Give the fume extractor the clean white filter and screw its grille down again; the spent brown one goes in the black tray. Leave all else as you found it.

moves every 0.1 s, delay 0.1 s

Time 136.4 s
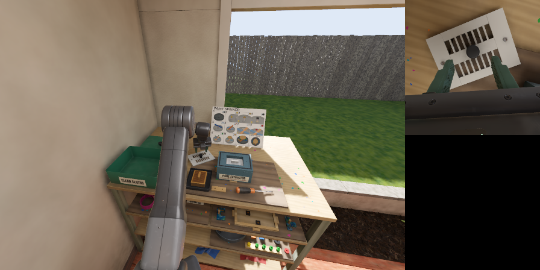C532 R498664462494593536599500516057e481560365

R499519506
R498523508500499500500
R499521507
R499517506500500500494
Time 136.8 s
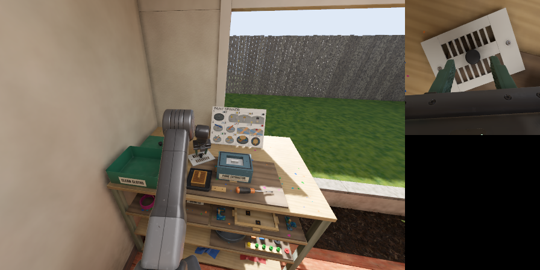C532 R497671465494593536599500517051e481565369

R499514504
R499509503
R499506502
R499502501
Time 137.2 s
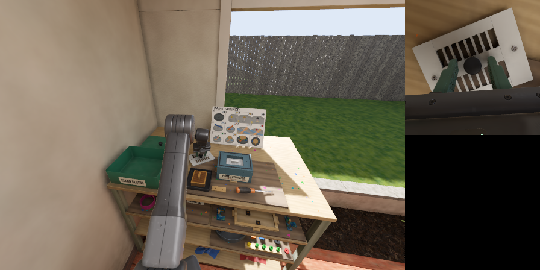C532 R497678467494593535599500517045e481571372

hold
hold
R500499498500500500460
R500499499500500500460
R500499499500500500460
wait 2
